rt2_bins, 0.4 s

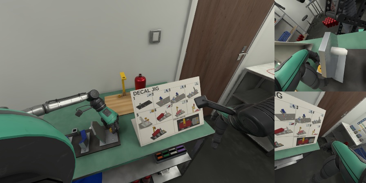R 424 -75 236, 0 0 -100, 100 0 0, 96, tips 15 -12 123, 21 106 124, 4 106 125, -13 107 122, -28 104 102. L 342 371 37, 0 0 -100, 3 100 0, 45, tips 15 -11 124, 24 -70 126, 7 -72 125, -10 -40 66, -22 -39 59. Base. Head 30 34. Camera 97 44 583, 69 41 -60, 50 -87 -2

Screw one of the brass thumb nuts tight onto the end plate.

0 128 128 128 128 128 128 0 128 128 128 128 128 128 128 128 128 128 128 128 128 128 128 128 128 128 128 128 128 159 128 122 128 128 128 128 128 128 128 128 128 128 128 128 128 128 128 128 128 128
